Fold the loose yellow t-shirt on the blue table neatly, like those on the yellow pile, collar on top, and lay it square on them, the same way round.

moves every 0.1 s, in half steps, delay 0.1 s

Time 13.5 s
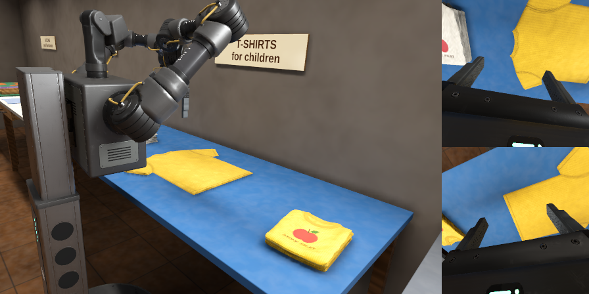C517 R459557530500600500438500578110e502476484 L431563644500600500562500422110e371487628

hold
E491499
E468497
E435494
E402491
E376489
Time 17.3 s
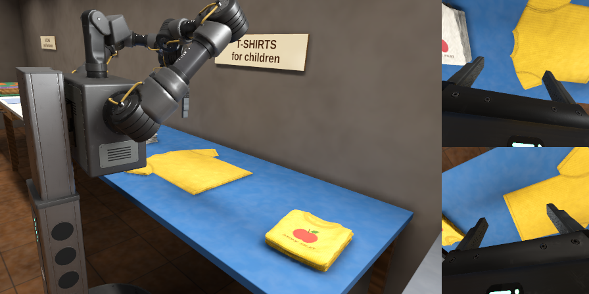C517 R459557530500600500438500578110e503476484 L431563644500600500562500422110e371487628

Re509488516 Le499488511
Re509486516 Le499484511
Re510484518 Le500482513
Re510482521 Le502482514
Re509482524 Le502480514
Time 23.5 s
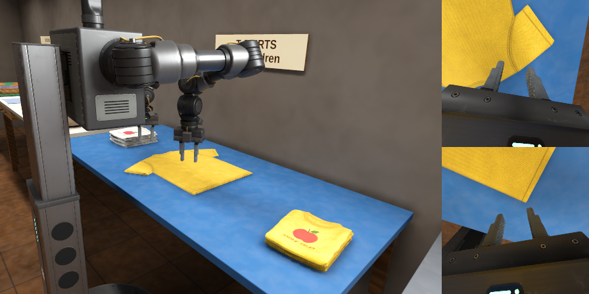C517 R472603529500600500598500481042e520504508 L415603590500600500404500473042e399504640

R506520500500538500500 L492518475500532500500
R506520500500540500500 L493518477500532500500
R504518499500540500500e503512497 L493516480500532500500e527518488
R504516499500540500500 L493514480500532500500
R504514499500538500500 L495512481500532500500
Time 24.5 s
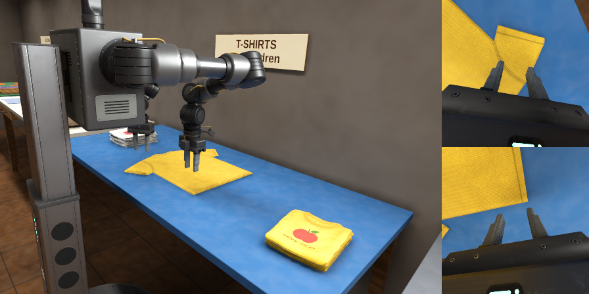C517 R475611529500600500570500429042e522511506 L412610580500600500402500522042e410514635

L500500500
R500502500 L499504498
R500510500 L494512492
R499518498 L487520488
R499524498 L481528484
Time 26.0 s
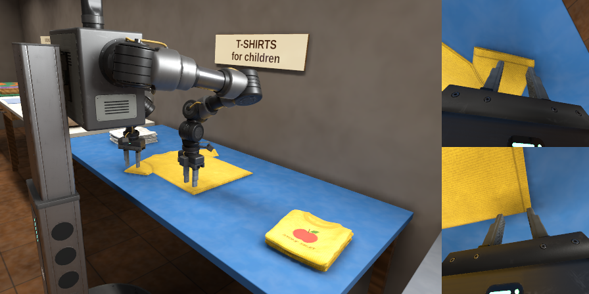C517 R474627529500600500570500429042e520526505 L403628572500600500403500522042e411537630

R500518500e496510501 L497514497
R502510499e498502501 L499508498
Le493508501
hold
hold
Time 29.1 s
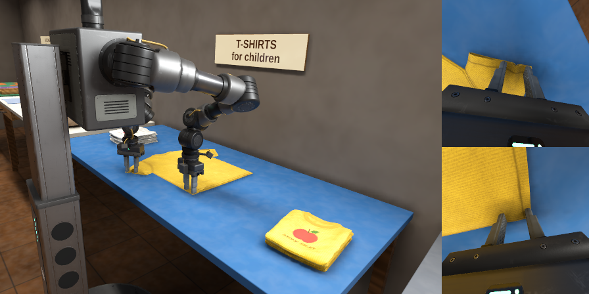C517 R474634529501600500570499429033e519531506 L403634571500600500403500522032e406543630

R495504504500500500490 L500504500500500500490
R495504504 L500504500500500500490
R495504504500500500493 L498504501500500500493
R494504505
R495504504501500502494 L500504500501500502494
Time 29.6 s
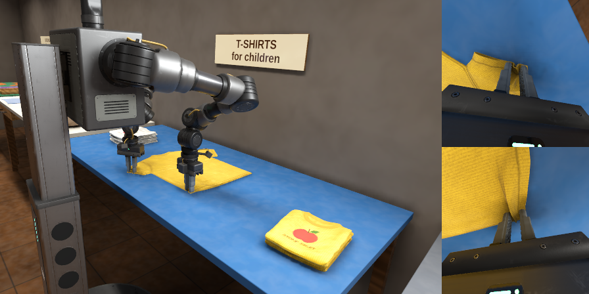C517 R473634530501600500570499428016e518531506 L403634571500600500403500522016e406543630

R495504504
R495504504498500501496 L500506500500500500496
R494504505 L498506501500500500500
R494504505 L498504501
R495504504501500502500
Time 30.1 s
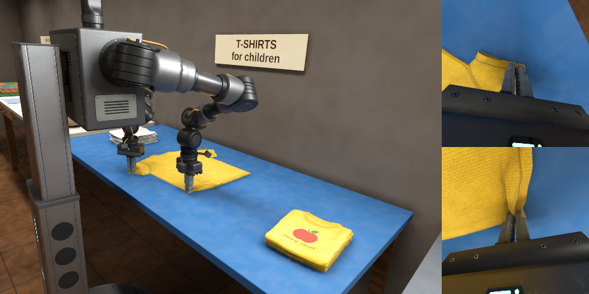C517 R472634531501600500570499428006e518532507 L403634571500600500402500522005e406543630

R495504504
hold
hold
hold
hold
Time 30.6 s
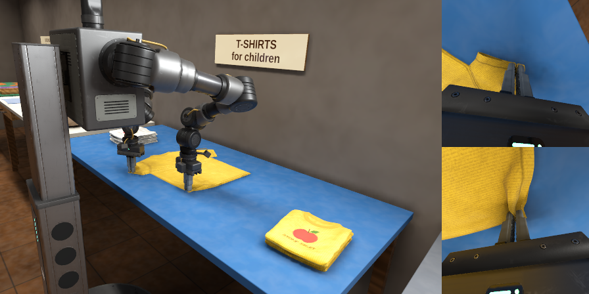C517 R471634531500600500570500428006e517532508 L403634571500600500403500522005e406543630

hold
R500500503498500501500 L500496503
R500496503497500503500 L501488504498502501500
R503492503497500503500 L505480506497502503500
R504488502498500504500 L506474508495502504500
R504486502497500505500 L509470508498504504500
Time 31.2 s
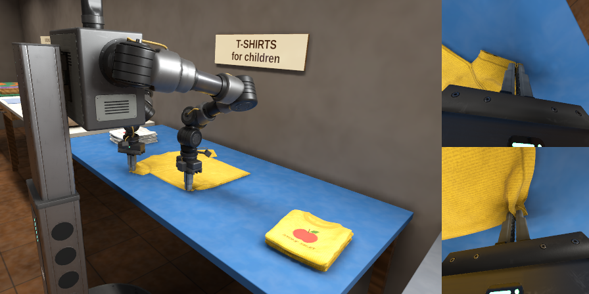C517 R471633532499600499570500428005e517531508 L403631572499600499403499523005e406541631

R503486503495500504500 L511470509498504504500
R505484506495500504500 L513468512495506504500
R506484508495500504500 L514468514495508504500
R506484508495500504500 L517468517495510504500
R506484508497500505500 L520466520495512504500
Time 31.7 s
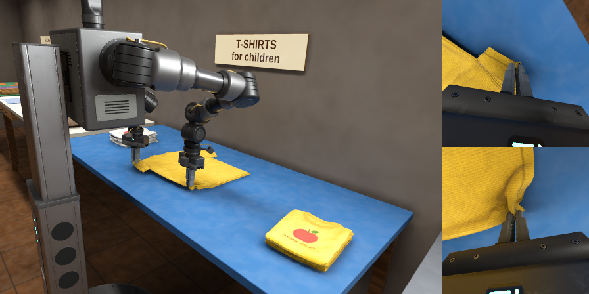C517 R473629533495600495570500428005e519528507 L406623575496600496404497528005e406532635

R509484508495500507500 L522466523495514504500
R512482511494500505500 L526466525494516502500
R513482512494500505500 L529468531493518504500
R513484512494500505500 L531470534493522504500
R513486512495500507500 L534472537493524504500
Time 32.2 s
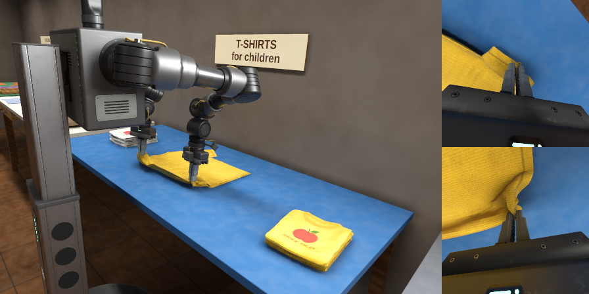C517 R475625535490599491570500428005e520524507 L412615582492599491409496541005e401521639

R514488514495500507500 L537474537494526502500e490462506
R519490516494500505500 L539478540493526504500e488466507
R519490516492500506500e497496505 L540482542491528502500e493470504
R517492517492500506500e495490509 L543488545490530501500e494476500
R517494517495500507500 L541492546490530501500
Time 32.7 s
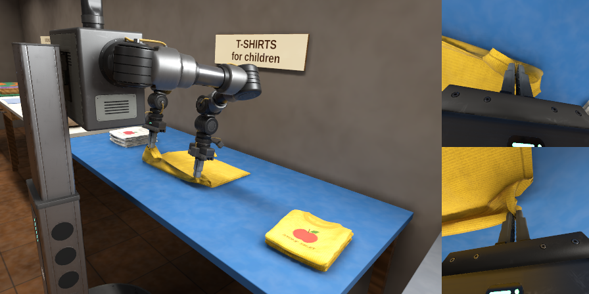C517 R479622539485598485570500428005e520522507 L422609592487598487421497561005e397512641

R518498519494500505500 L543496545490530501500
R518498519494500505500 L543500545490530501500
R517502517494500505500 L543506545492530499500
R519504516495500507500 L542510543492528499500
R517506514494500508500 L540514542490528501500
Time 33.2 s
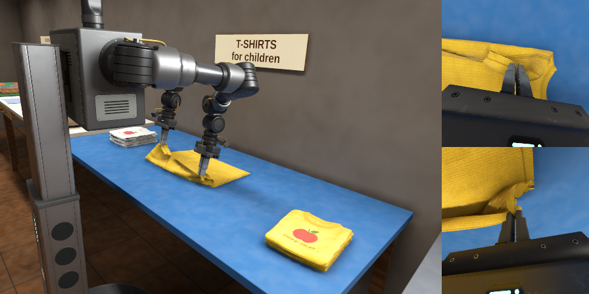C517 R484622544480596480570500428005e518520510 L433609603482597483439503579005e399509640

R517506514494500505500 L539518540490526501500
R514508514494500505500 L535522539492524499500
R513508515494500505500 L532524535492522499500
R513510512494500505500 L530526532492520499500
R512512511495500504500 L530528530492518499500
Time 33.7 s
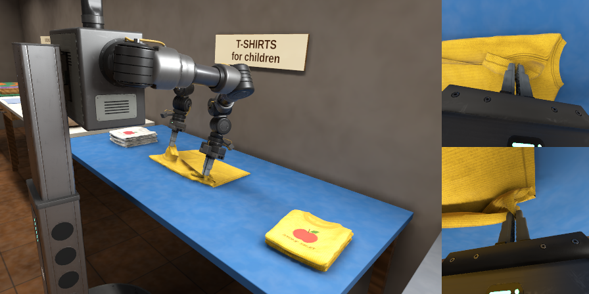C517 R488624547475594475570500428005e514522514 L442614613478595478457510590005e407511637

R511512509497500505500 L526528525493514501500
R509510508497498505500 L521526522494512502500
R505506506 L513518512496508501500
R501504502498500501500
hold
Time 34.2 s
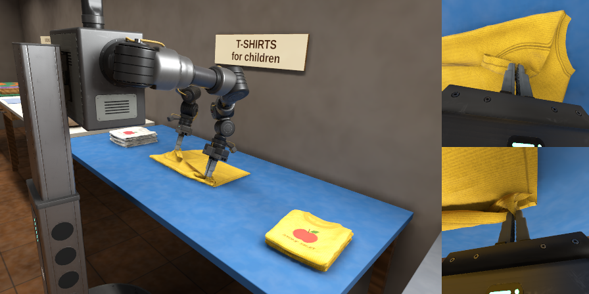C517 R490626550471592472570500429005e510525518 L447620618475594475467515593005e415516632

R499500498
L500498500
hold
hold
hold
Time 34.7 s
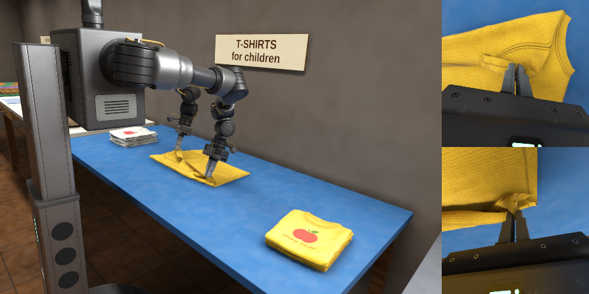C517 R490626550471592472570500429005e510525518 L447620618475594475467515593005e415516632

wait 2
L500500500
R499500498498500501500 L500502500
R496500495497500503500 L497504497498500501500
R492500494495500504500 L496508495495502504500
R491500492494500505500 L495510494494502505500
R489500491494500508500 L495510494495504507500
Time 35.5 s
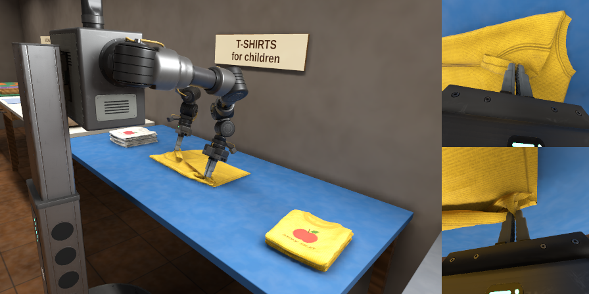C517 R489626549470591471570500429005e509525519 L446621618474593474467516593005e416517631

R489500491492500509500 L492510494495504507500
R488500489492500509500 L492512494494504505500
R487502488489500509500 L492514491492502506500
R487502488491500508500 L494512492492502506500
R488500492491500508500 L494510492494502505500
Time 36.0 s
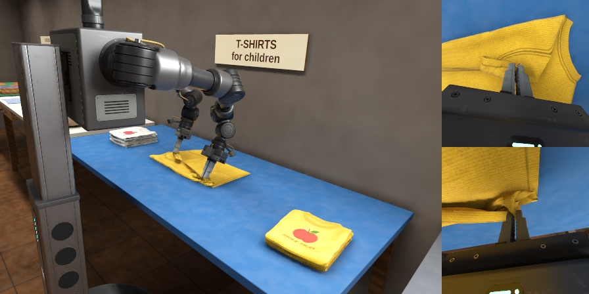C517 R486626546463586464570500428005e506528521 L445624616468590470468520593005e419520628

R491500492494500508500 L492510494494504505500
R491500492495500507500 L493510495497504505500
R494500492495500504500 L496506495498502504500
hold
hold
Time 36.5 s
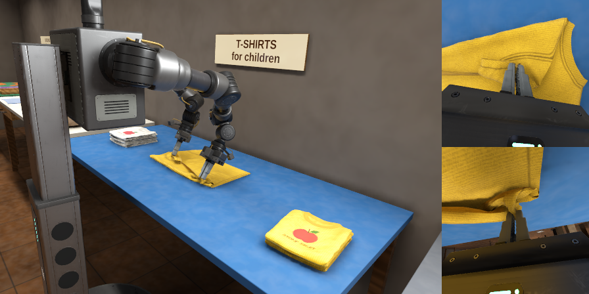C517 R484626544458582460570500428005e503530523 L443626615464587467470522593005e423523626

hold
hold
L500500500
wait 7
R496492493 L494474490494502500500
R493484488502500499500 L486448480
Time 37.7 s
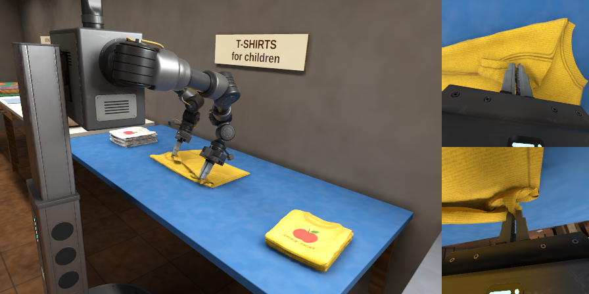C517 R484626544458581459570500428005e502530523 L443626615463587467469522593005e423524625

R489480483505498496500 L481432474497498497500
R487480485508500494500 L474432469505492496500
R487484485509500489500 L468436465510486497500
R487486488511500488500 L462442461516480497500
R486490486512500487500 L457448458519476497500
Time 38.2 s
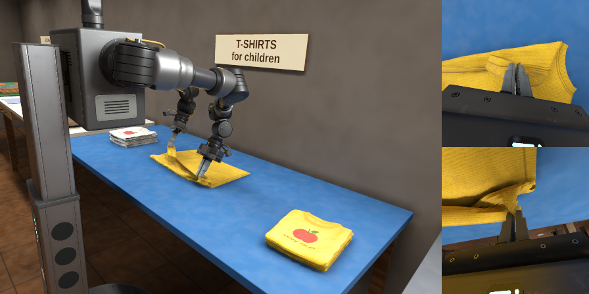C517 R481622541462585463570500429005e511526517 L438612608467588467466521592005e412513634

R484490484514500488500 L451454455520472499500
R483494483512500490500 L452466452518468500500
R483498483512500490500 L452478452517466501500
R483502483511500488500 L453486453517466501500
R484502484509500489500 L454490455516466500500
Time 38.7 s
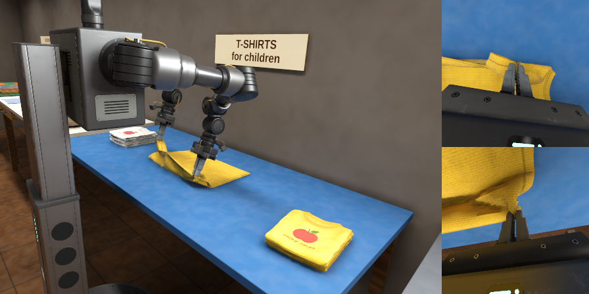C517 R478620538471591471570500429005e518523509 L428602598475593475447509584005e398508641

R484504484509500489500 L456496456516466500500e487500503
R484506484509500489500e505500493 L456504456513466500500e496506501
R484510484509500489500e505508491 L457510458513468500500
R486512486511500491500 L458514459512470498500
R487512488511500491500 L465520464512472498500
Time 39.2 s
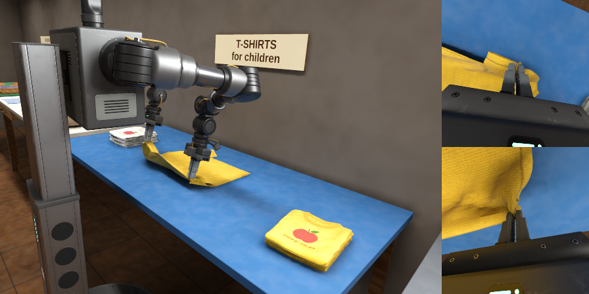C517 R473622533480596481570500429005e520524506 L416602586482597482423498564005e395509642

R491512489508500491500 L469522469510474499500
L480516480506484500500
R499504498502500499500 L492506491
hold
L500500500500500500500
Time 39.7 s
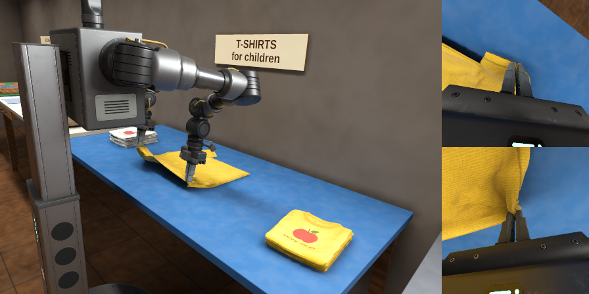C517 R471624531486598486570500429005e520526505 L410606580486598486414495550005e397514641

hold
hold
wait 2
R504500505497500503500 L512504511498506501500
R508500509495500504500 L524506522497512500500
R509500511494500505500 L529506528496518501500
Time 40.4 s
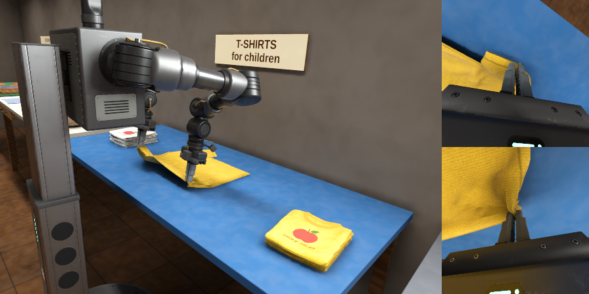C517 R472624532485598485570500429005e520526505 L411606581485598485415495552005e397514641

R508500509492500506500 L528502527493518501500
R509498508494500508500 L528500527491520502500
R509498508495500507500 L526500525491520502500
R508498506494500505500 L525502523490522501500
R508498506494500505500 L525502523490522501500
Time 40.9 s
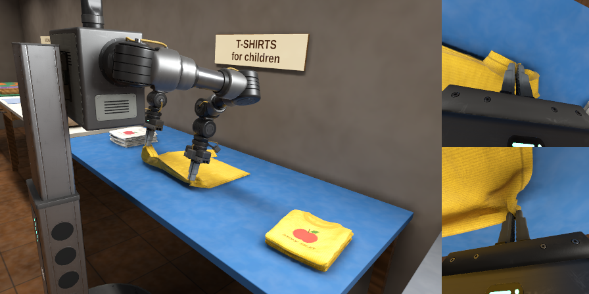C517 R474624534479596480570500429005e520526506 L418607588481596482425498566005e395513642

R507498505494500505500 L523502525490522501500
R506498508495500507500 L523502525490522501500
R505500506494500508500 L525504523490522501500
R507500505492500506500 L525506523489524499500e517494496
R507500505492500506500 L525506523489524499500
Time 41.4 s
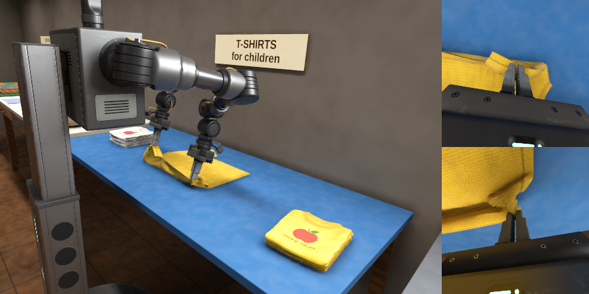C517 R476624536474593475570500429005e519526508 L424608594477594477439504579005e397513641

R506498508492500506500 L525506526489522499500
R506498508494500508500 L525508526487522500500
R505498506494500508500 L526512528487522500500
R507500505492500506500 L528516527487522500500
R507500505492500506500 L530516527487520500500
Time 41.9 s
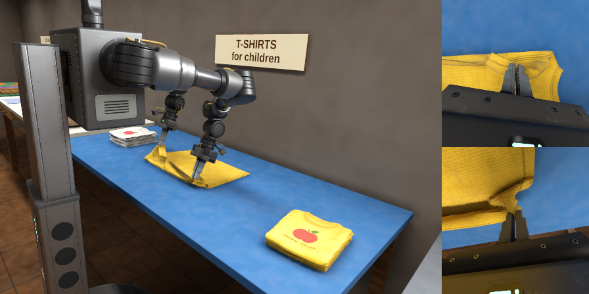C517 R477623538468590469570500429005e517527510 L430610601472592472456514589005e401512639

R508500506492500506500 L530520530487518500500
R509500508492500509500 L531524531488518502500
R509500508492500509500 L529530528488514502500
R509502508491500508500 L526534525490510503500
R509502508491498508500 L521536522490508503500
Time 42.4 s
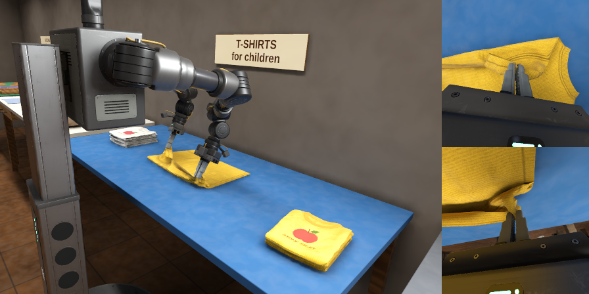C517 R479624539462585463570500428005e513527514 L438616608466588466469523592005e411516634

R508502509491500508500 L518534519493506504500
R505500506 L510522512495504504500
L507510505498502501500
L502500499
hold
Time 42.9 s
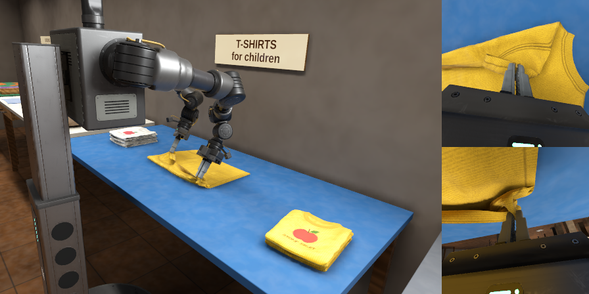C517 R481624541458581459570500428005e507529519 L441622611462585463472527592005e420522628

R500500500
L498500501
hold
L498502501
hold
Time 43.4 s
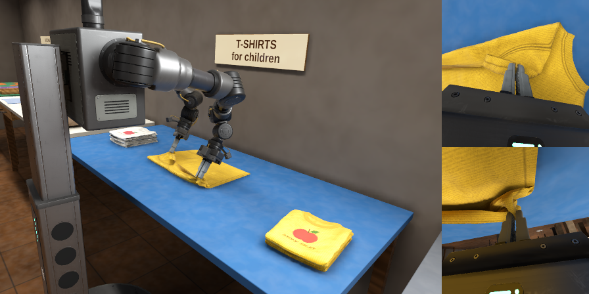C517 R481624541459581459570499428005e507529519 L441622611462585463472527592005e419522628

hold
hold
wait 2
R503502503 L501504502
R507504505 L505508503
R509506508 L508512506
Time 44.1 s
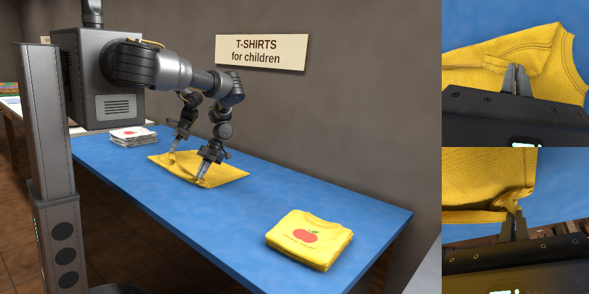C517 R481624541459581459570500428005e507529519 L441622611462585463472527592005e419522628

R511506509 L511514507
R509506508 L509512505
R508506506501500502528 L507510505500500500528
L503506503
hold
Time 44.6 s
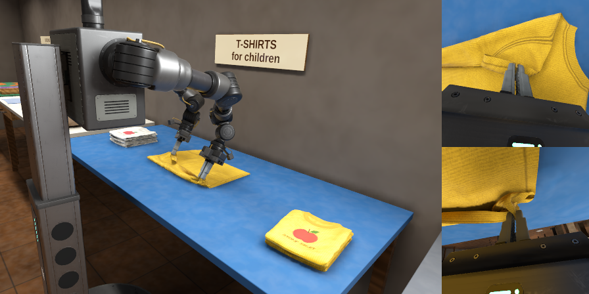C517 R483626543458581459570500428005e504530522 L443625613462585463472527592005e422525625

hold
L500500500
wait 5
L502498499
hold
hold
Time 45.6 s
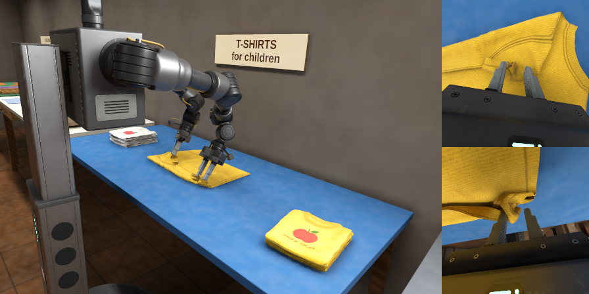C517 R483626543458581459570500428033e504530522 L443625613462585463472527592033e423525625

hold
R505502503500500497500 L507502502502500499500
R508502506502500496500 L512504505503500497500
R512504511505500496500 L519506510505500496500
R516504513506500495500 L522506513506500495500
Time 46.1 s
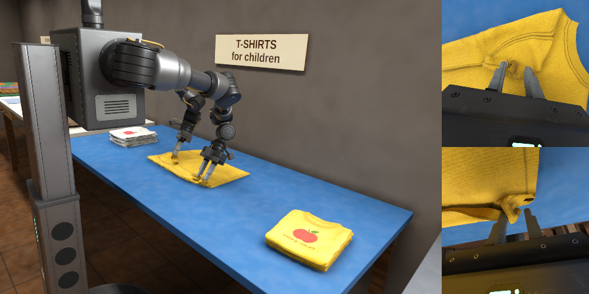C517 R484626544459582460570500428033e504530522 L445626614463586464472526592033e424525624

R519504516508500494500 L527506514506500492500
R521504519506500492500 L530506517506500492500
R524502522506500492500 L532504520508500491500
R525502523508500491500 L534502521509500492500
R528500524509500492500 L535500523509500492500
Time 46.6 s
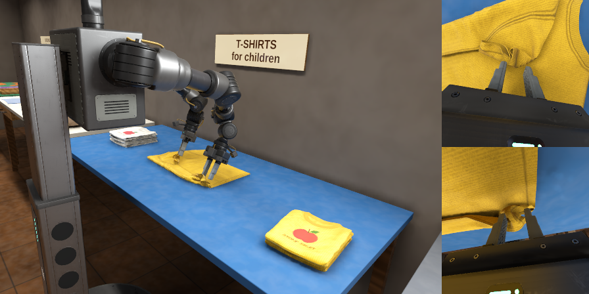C517 R490627549464587465570500428033e503529523 L452627618469590469473523594033e426526622

R528498524509500492500 L534498521509500492500e508504488
R531494524508498491500 L531494521508500491500
R528492524508500491500 L530492520508500491500
R522490523508500491500 L527490519508500491500
R521488519509500492500 L524488516509500492500
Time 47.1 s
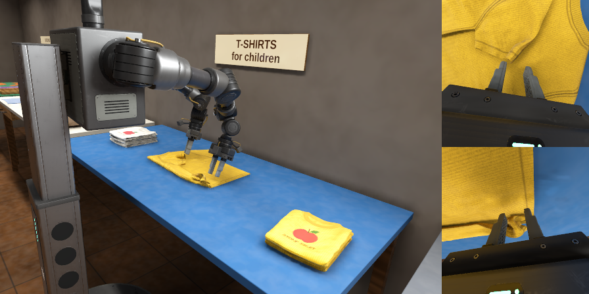C517 R496626555471591471570500429033e503527524 L460626623475594476475518595033e428525620

R519486516508500494500 L519486510508500494500
R516486513506500495500 L515484508508500494500
R513488510506500495500 L512486508505500493500
R509488508506500495500 L506488508503500495500
L504492505
